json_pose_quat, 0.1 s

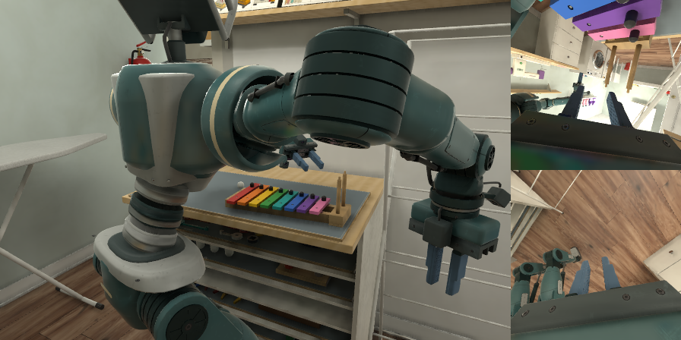R 189 -499 125, 0 0 -100, -21 -98 0, 23. L 443 -24 169, -31 -89 -33, 94 -33 1, 42. Base. Camera -348 -666 460, 63 72 -29, 75 -66 -2
{"right": {"position": [0.189, -0.499, 0.125], "rotation": [0.001, -0.995, 0.105, 0.000], "gripper": 0.023}, "left": {"position": [0.443, -0.024, 0.169], "rotation": [0.338, 0.665, 0.471, -0.471], "gripper": 0.042}, "base": [0.000, 0.000, 0.000]}

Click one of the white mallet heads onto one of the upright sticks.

{"left": {"position": [0.443, 0.039, 0.154], "rotation": [0.273, 0.726, 0.490, -0.398]}}
